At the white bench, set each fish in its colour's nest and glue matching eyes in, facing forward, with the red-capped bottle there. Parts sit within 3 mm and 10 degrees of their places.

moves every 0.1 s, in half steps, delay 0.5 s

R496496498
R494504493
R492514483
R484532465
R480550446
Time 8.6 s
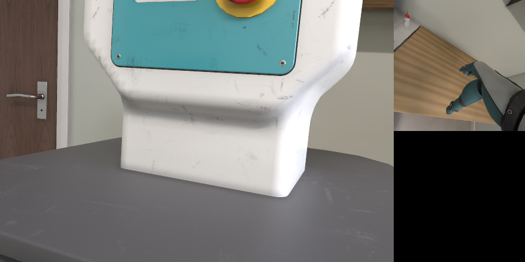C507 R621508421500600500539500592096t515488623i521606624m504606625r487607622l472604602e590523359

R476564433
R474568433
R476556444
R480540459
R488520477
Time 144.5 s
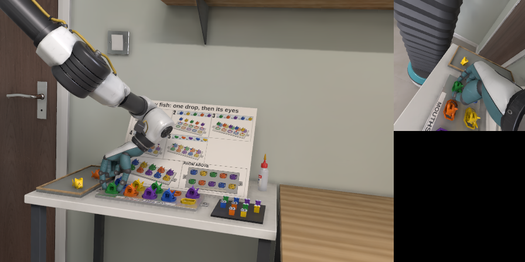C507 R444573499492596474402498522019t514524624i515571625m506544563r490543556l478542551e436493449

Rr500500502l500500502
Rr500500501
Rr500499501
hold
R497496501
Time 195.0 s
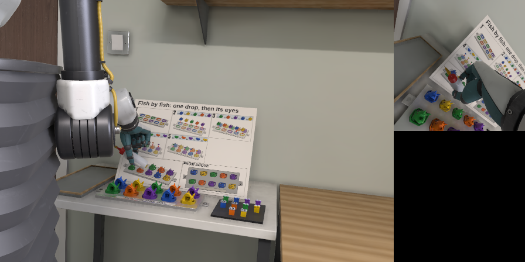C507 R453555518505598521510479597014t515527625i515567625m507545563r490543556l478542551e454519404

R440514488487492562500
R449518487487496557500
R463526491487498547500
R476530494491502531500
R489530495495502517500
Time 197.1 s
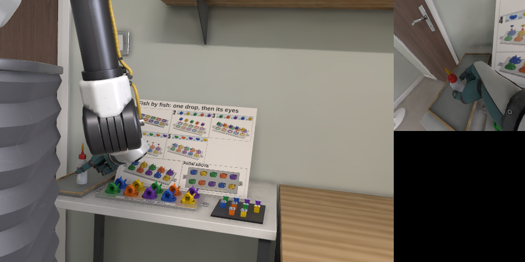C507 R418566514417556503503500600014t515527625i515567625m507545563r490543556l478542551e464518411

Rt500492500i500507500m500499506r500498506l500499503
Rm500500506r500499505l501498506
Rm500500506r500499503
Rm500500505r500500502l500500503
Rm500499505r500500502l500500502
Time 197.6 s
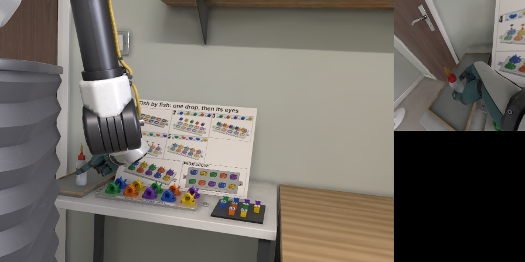C507 R419566514417556503504500600018t514524625i515570625m507545563r490543556l478542551e464518411

Rr500500502l500500502
Rr500500502
Rr500500502
hold
hold
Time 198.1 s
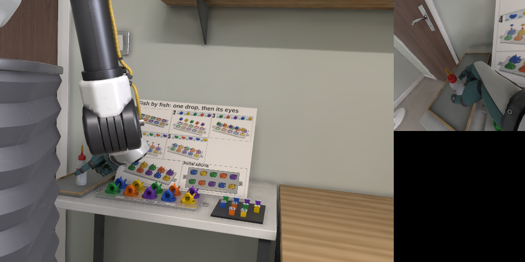C507 R419566514417556503503500600029t514516625i515577625m507544572r490541562l479540557e464518411

Rr500499501
R500496500
R504488500
R513478499
R525464498498500499500
R538454499497500497500t500508500i500493500
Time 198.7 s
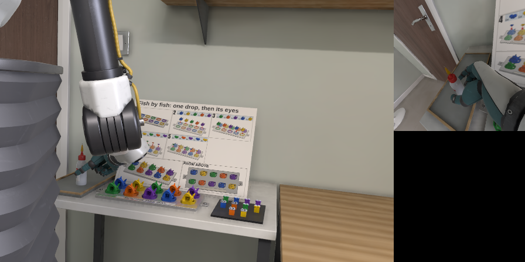C507 R419566514417556503504500600029t514516625i515577625m507543574r490541565l479539559e464518411

R555456497489500489500t500513500i500488500
R572466498479502482500t500513500i500488500
R588484498468506473500t500503500i500496500
R599498496462512467500t501506498i501493498m500500499r500500499l500500499
R603506494463518465500t500504500i500496500m499500500r499500500l500500501
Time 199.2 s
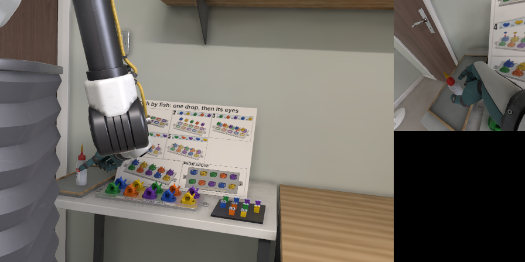C507 R422561514418557503504501600029t514516625i515577625m507543574r490540566l479539559e467517410

R604508490463524465500t501504499i501496499l501500500
R603510487465532465500t501505499i501494499m500500497r500501498l500500498
R603510487467538466500t500499500i500501500m500501500r500500501l500499500
R602510485470542468500t500502500i500498500r501500500l500499500
R600508484473544467500t500506499i500495499m500500498r500500498l500500499
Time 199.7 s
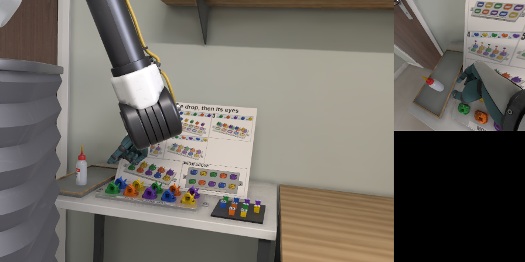C507 R445557513431572492512523597009t515529624i515564625m507543574r490540566l479539559e480512411

R598506483477546468500i501493498l501501497
R595506482478548469500t500498501i500503501m500500501r500500501l500500501
R592504478483550469500i499506502m500500502r500500502l500500502
R590502477485552470500i499506502l500500502
R586502476489552469500m500500501r500500501l500500501
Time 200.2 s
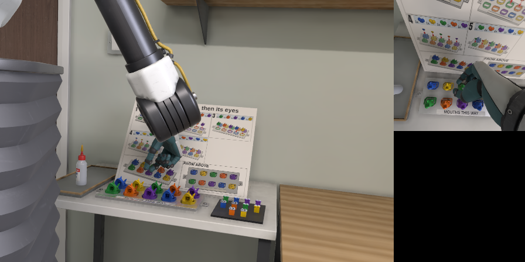C507 R472560509450586487549540577004t515533624i516560625m506544574r490540566l479538559e488508414

R584502477492552468500
R580502475494552469500
R576500474496552468500
R570502473501552468500
R561506474503548468500
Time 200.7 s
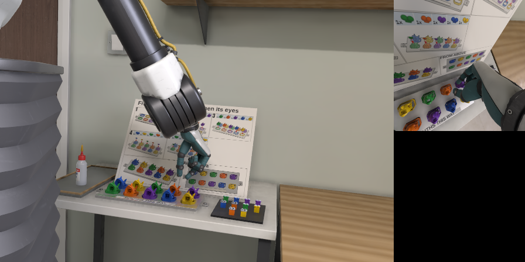C507 R498562504469595490585532541005t515533625i516561625m506544573r490540565l478539559e490507416

R548514479503540473500
R533520484504530480500
R517522492503518488500
R506518496
R500508500
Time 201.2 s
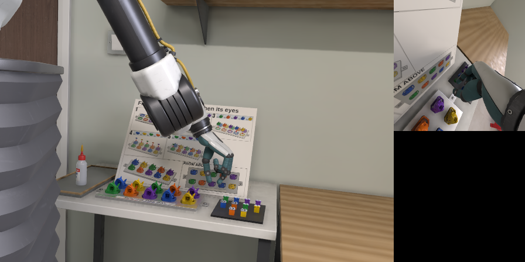C507 R519563498493600497600507497005t515532625i516561625m506544574r490540566l478539560e489507419

hold
hold
R498498499
R499504497
R499512497
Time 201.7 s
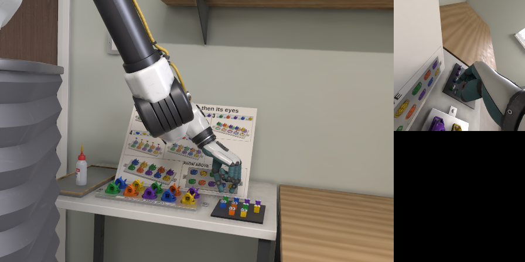C507 R525568496505600499597495478005t515532625i516561625m506544574r490540566l478539560e484508423

R498514499
R498512499
R500508500
R500504500
R498500499
hold
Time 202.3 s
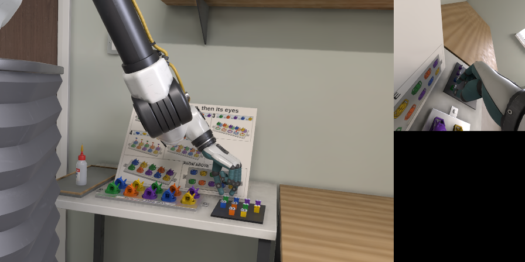C507 R526570496505600499597495478005t515532625i516561625m506544574r490540566l478539560e484508423

Rt500504499i500498499
Rt500505499i500497499m500500499r500500498l501501499
Rm500500498l501501498
Rm500500497r500500497
Rr500501498l500500498
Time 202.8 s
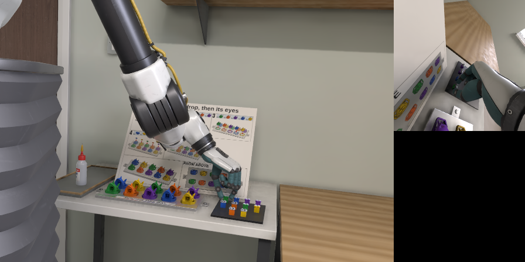C507 R526572496505600499598495478006t515532625i516561625m506544574r490540566l478539560e482509424

hold
Rm500500499
hold
hold
R498494499
R498488499
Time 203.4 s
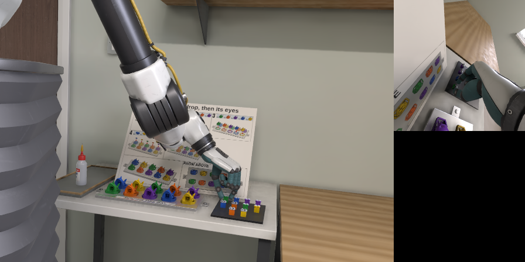C507 R526573496505600499598495478005t515533625i515561625m506544571r490540563l479540557e482509424

R498482499
R498476499
R498476499
R498480499
R498488499
